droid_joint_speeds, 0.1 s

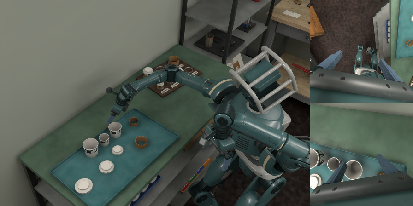R joints 75 68 -69 88 -118 84 -121, 537 -491 112, 32 -28 -91, -65 -76 0, 90. L joints 156 31 -121 85 -37 105 -134, 377 176 428, 0 0 -100, 0 -100 0, 110. Torso joints 369. Base. Camera 955 790 1422, -34 -65 -67, -90 44 2

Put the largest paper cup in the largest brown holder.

[0.16, -0.71, -0.03, -0.68, -0.11, -0.03, -0.32, 0.18, 0.00, 0.00, 0.00, 0.00, 0.00, 0.00, 0.00, 0.00, 0.000, 0.000, 0.000, 0.00]
